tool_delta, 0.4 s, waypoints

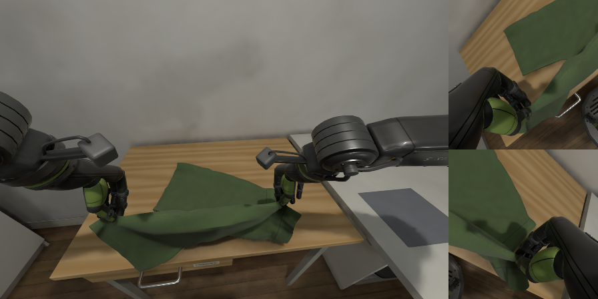R 148 346 232, 1 97 -26, -7 26 96, 0, tips 16 48 121, 19 58 126, 4 53 124, -13 51 122, -28 52 109. L -215 286 162, -2 95 -30, -3 -30 -95, 0, tips 16 -45 121, 20 -59 125, 4 -54 124, -13 -52 122, -27 -53 110. Base. Head -6 38. Camera 1325, 0 61 79, 100 0 0

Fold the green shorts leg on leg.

R501509498497501503500t503521489i500481492m501495498r500500500 L500484487503499502500t503479489i500517493m501506498r500500500l500500500 B500500500
